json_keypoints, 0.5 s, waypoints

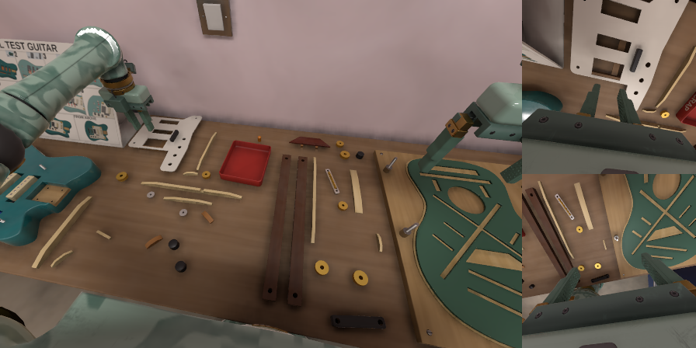R 393 -265 1120, 0 0 -100, 0 -100 0, 110. L 569 449 963, 0 0 -100, 3 -100 0, 32. Base. Head 10 52. Camera 143 14 1360, 61 11 -79, 17 -98 0
{"right": {"points": [393.7, -264.7, 1240.2, 393.5, -199.8, 1120.2, 393.5, -329.8, 1120.2]}, "left": {"points": [568.9, 448.6, 1083.2, 569.4, 423.0, 963.1, 568.0, 474.9, 963.3]}, "base": [0.0, 0.0, 0.000], "head": [0.174, 0.907]}

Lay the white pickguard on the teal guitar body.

{"right": {"points": [393.1, -265.2, 1240.3, 393.0, -200.2, 1120.3, 393.1, -330.2, 1120.3]}, "left": {"points": [568.5, 448.2, 1083.7, 569.0, 422.6, 963.6, 567.7, 474.6, 963.8]}, "base": [36.2, -26.7, 0.002], "head": [0.173, 0.908]}
